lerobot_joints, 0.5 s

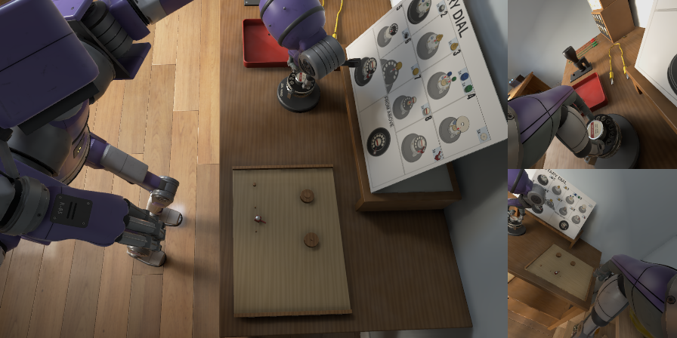R joints -22 114 116 134 114 -101 60, 311 -182 1202, 0 0 -100, 97 25 0, 96, tips 15 -12 123, 21 106 124, 4 106 125, -13 107 122. L joints 144 49 -126 92 90 -107 155, 488 373 946, 0 0 -100, 49 -87 0, 25, tips 15 -19 124, 15 -75 125, 6 -43 73, -10 -40 64. Torso joints 382. Base. Camera 531 -255 1732, -10 39 -92, 95 30 2
{"right_j1.pos": -21.9, "right_j2.pos": 113.6, "right_j3.pos": 116.1, "right_j4.pos": 133.7, "right_j5.pos": 113.7, "right_j6.pos": -100.9, "right_j7.pos": 60.1, "right_grip.pos": 100, "right_thumb_x.pos": 15.0, "right_thumb_y.pos": -12.0, "right_thumb_z.pos": 123.1, "right_index_x.pos": 21.1, "right_index_y.pos": 105.6, "right_index_z.pos": 124.2, "right_middle_x.pos": 4.0, "right_middle_y.pos": 106.3, "right_middle_z.pos": 125.3, "right_ring_x.pos": -12.5, "right_ring_y.pos": 106.7, "right_ring_z.pos": 121.6, "left_j1.pos": 143.7, "left_j2.pos": 49.2, "left_j3.pos": -125.5, "left_j4.pos": 91.8, "left_j5.pos": 90.1, "left_j6.pos": -106.9, "left_j7.pos": 154.9, "left_grip.pos": 26, "left_thumb_x.pos": 14.9, "left_thumb_y.pos": -19.2, "left_thumb_z.pos": 124.1, "left_index_x.pos": 15.4, "left_index_y.pos": -74.7, "left_index_z.pos": 125.3, "left_middle_x.pos": 6.3, "left_middle_y.pos": -43.1, "left_middle_z.pos": 72.6, "left_ring_x.pos": -10.0, "left_ring_y.pos": -40.2, "left_ring_z.pos": 64.4, "t1.pos": 381.9, "forward.pos": 0.0, "left.pos": 0.0, "turn_left.pos": 0.0}

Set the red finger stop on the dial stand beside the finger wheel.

{"right_j1.pos": -22.1, "right_j2.pos": 113.5, "right_j3.pos": 116.0, "right_j4.pos": 133.8, "right_j5.pos": 113.6, "right_j6.pos": -100.8, "right_j7.pos": 60.1, "right_grip.pos": 100, "right_thumb_x.pos": 14.9, "right_thumb_y.pos": -12.0, "right_thumb_z.pos": 123.1, "right_index_x.pos": 21.1, "right_index_y.pos": 105.6, "right_index_z.pos": 124.2, "right_middle_x.pos": 3.9, "right_middle_y.pos": 106.3, "right_middle_z.pos": 125.3, "right_ring_x.pos": -12.6, "right_ring_y.pos": 106.7, "right_ring_z.pos": 121.6, "left_j1.pos": 148.9, "left_j2.pos": 49.2, "left_j3.pos": -125.1, "left_j4.pos": 102.2, "left_j5.pos": 85.8, "left_j6.pos": -105.7, "left_j7.pos": 146.0, "left_grip.pos": 26, "left_thumb_x.pos": 15.0, "left_thumb_y.pos": -19.3, "left_thumb_z.pos": 124.1, "left_index_x.pos": 15.4, "left_index_y.pos": -74.5, "left_index_z.pos": 125.3, "left_middle_x.pos": 6.3, "left_middle_y.pos": -43.2, "left_middle_z.pos": 73.7, "left_ring_x.pos": -10.0, "left_ring_y.pos": -39.9, "left_ring_z.pos": 65.7, "t1.pos": 383.0, "forward.pos": -0.1, "left.pos": 0.1, "turn_left.pos": 0.0}
